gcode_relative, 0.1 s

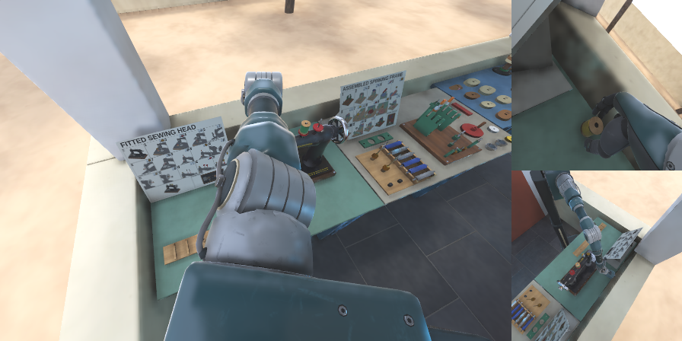R 197 -725 35, 0 0 -100, 77 -63 0, 47, tips 15 16 125, 23 78 126, 6 78 125, -10 40 66, -21 40 59. Base. Head -83 57. Camera 59 -77 787, 7 -54 -84, -99 -12 0

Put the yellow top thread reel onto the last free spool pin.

G91 G1 X0.4 Y-0.3 Z0.6 A0.0 B0.0 C0.0 S37.3
M100 (thumb) 0.0 3.0 0.0
M100 (index) 0.0 -3.0 0.0
M100 (middle) 0.0 -2.0 0.0
